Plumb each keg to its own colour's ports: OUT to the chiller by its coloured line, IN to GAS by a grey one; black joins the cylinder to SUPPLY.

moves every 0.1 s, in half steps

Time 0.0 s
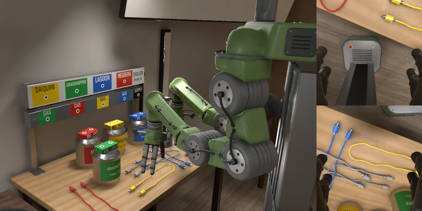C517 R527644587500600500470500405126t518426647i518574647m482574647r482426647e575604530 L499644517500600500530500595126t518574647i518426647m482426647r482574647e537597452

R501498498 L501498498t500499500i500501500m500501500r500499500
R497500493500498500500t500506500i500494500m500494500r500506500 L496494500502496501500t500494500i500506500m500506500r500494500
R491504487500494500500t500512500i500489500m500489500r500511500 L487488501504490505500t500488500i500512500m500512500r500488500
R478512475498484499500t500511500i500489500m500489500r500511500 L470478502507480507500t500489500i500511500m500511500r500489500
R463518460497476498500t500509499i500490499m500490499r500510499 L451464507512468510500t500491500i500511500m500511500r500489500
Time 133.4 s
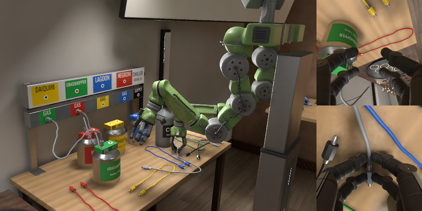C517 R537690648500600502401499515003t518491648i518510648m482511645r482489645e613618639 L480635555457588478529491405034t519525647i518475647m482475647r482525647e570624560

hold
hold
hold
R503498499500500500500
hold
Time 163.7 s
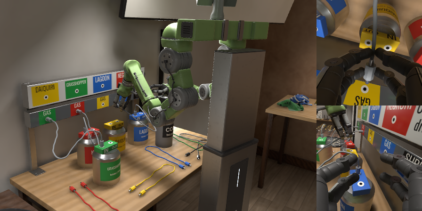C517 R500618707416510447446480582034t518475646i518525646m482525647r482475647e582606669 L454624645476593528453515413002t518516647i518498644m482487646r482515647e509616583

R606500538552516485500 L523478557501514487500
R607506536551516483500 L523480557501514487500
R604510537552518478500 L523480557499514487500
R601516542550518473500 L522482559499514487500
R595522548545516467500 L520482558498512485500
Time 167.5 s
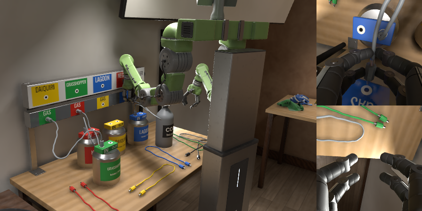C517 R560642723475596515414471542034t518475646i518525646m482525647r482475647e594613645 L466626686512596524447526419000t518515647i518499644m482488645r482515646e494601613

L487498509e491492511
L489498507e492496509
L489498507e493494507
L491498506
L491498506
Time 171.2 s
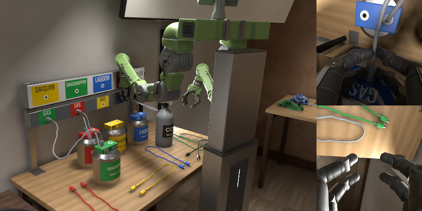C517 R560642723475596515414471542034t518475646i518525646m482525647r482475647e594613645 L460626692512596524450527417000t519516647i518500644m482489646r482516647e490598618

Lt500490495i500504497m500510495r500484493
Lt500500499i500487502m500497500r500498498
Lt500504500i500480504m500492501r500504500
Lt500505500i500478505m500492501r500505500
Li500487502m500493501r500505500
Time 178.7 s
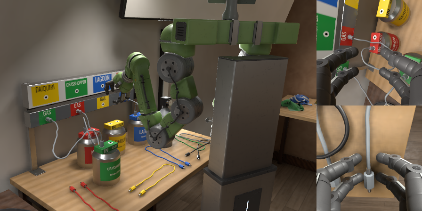C517 R605692691501600500557500582021t518481646i518519646m482518646r482482646e605610617 L452592581454568556566569471034t519525647i518475647m482475646r482525647e506620531

Rt500505500i500496500m500495500r500505500
Ri500496500r500505500
Rt500505500i500496500m500501500r500501500
Rt500505500i500496500m500501500r500500499
Rt500505500i500496500
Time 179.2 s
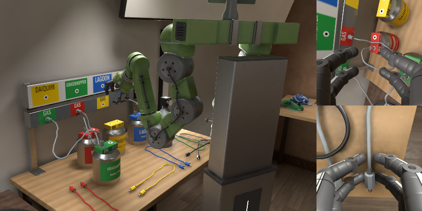C517 R605692691501600499557500582008t518488647i518512646m482517647r482484646e605610617 L451592581454568556566569471034t519525647i518475647m482475646r482525647e506620531

Rt500505500i500496500
Rt500505500i500496500
Rt500505500i500495500r500499500
Rt500506500i500495500
Rt500507499i500494500
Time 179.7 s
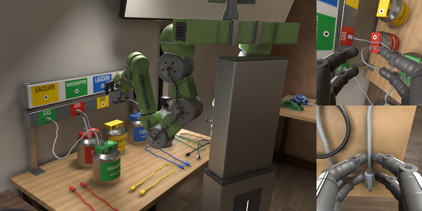C517 R605692691500600500557500582003t518491648i518510648m482517647r482483646e605610617 L451592581454568556566569471034t519525647i518475647m482475646r482525647e506620531

Rt500508499i500493499
Rt500507497i500493497m500495499r500503499
Rt500514494i500484492m500486495r500513496
Rt500520490i500475487m500478491r500521492
Rt500521489i500472485m500477489r500522490
hold
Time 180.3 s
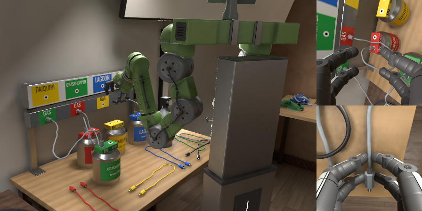C517 R605692691500600500557500582002t518491648i518510648m482514646r482486646e605610617 L451592581454568556566569471034t519525647i518475647m482475646r482525647e506620531

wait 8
R503496499502500497500 L495500497500498500500
R503480499505496496500 L490504494498496499500
R503448502511492493500 L480508487498492499500e502500497
R502420501517490492500 L469512478496488500500
R501400498525492494500 L460514470496484500500
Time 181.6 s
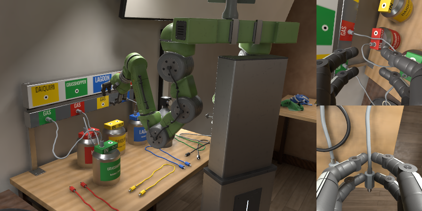C517 R605685692504600506553493584002t518492648i518510648m482514646r482486645e605610610 L448593580452569553568568473034t519525647i518475647m482475646r482525647e506620531

R498390496531492496500e497514437 L455518467496482500500
R493386496534490495500e497514437 L454518469497482498500
R490386496532488494500 L452518472497482498500
R489384498532488494500 L453516473496482500500
R488386497532488494500 L453520473496482500500
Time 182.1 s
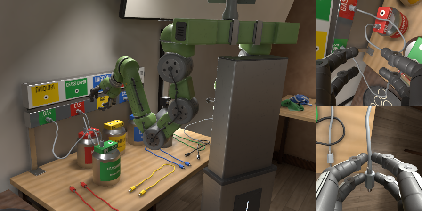C517 R604655692506594534544467583002t518492648i518510648m482514646r482486645e604613594 L436598572445572543573566481034t519525647i518475647m482475646r482525647e502621531

R488386497530486493500 L454518471496484500500
R489386498530486493500 L457516471497484501500
R488386500530486493500 L464514475497486501500
R489388498528488494500 L471512479497488501500
R491388499528492496500 L482508487
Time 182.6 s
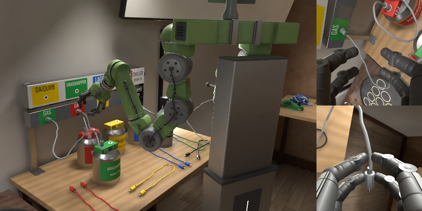C517 R600622693506578562530440574002t518492648i518510648m482514646r482486645e604611587 L423603565440574531575565490034t519525647i518475647m482475646r482525647e498623532

R493388500529494499500 L491502492500496500500
R494392499531496503500e499498502
R494392499531498507500
R496402500529500514500
R496412500526500519500
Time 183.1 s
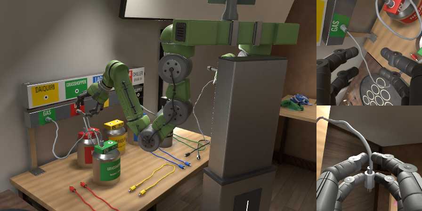C517 R598595693502561579531424557002t518492648i518510648m482514646r482486645e604609587 L422604564440574530575565491034t519525647i518475647m482475646r482525647e497623532

R496426500523502519500
R494430499521502523500
R493436500520502524500
R493438500520500524500
R492442502517500525500
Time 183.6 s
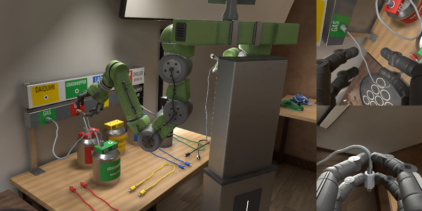C517 R595574694491541591549422540002t518492648i518510648m482514646r482486645e604607588 L422604564440574530575565491034t519525647i518475647m482475646r482525647e497623532

R492444502516500524500
R490448501516498524500
R490448501516498524500
R491448504512498522500
R491448504512496519500
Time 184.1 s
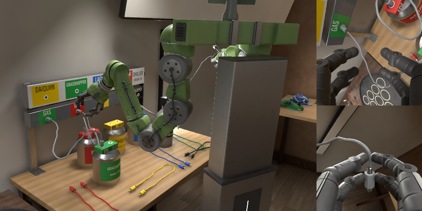C517 R592559695483526595564430531002t518492648i518510648m482514646r482486645e605605591 L422604564440574530575565491034t519525647i518475647m482475646r482525647e497623532

R490448501513496517500
R487450494513496517500
R479458484510494514500e497500508
R474466474510492511500
R471480468507492507500 L501500498
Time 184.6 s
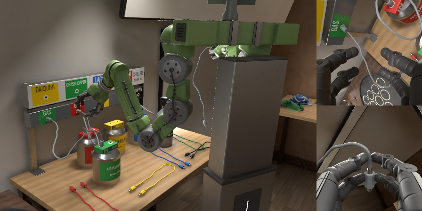C517 R587547693475514596572437528002t518492648i518510648m482514646r482486645e605604593 L422604564440574530575565491034t519525647i518475647m482475646r482525647e497624532

R474494467504492505500
R483500475501494503500
R491500485
R496500491500498500500
hold
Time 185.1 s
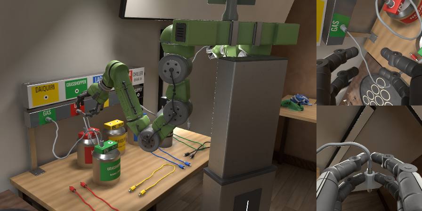C517 R582547688471512595572438530002t518492648i518510648m482514646r482486645e604606590 L422604564440574530575565491034t519525647i518475647m482475646r482525647e497624532

hold
hold
hold
hold
hold
